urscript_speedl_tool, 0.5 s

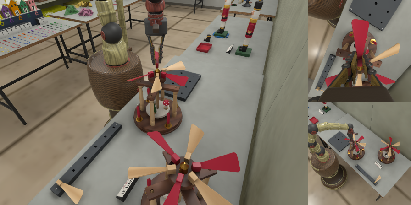R 1 407 770, 1 100 -2, 100 -1 4, 15. Base. Camera 726, -2 66 75, 100 3 0

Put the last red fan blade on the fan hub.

speedl(in_tool([-0.002, 0.003, 0.000, 0.00, 0.00, 0.00]), a=5)
rq_move(255)
set_base([0.000, 0.000, 0.000])
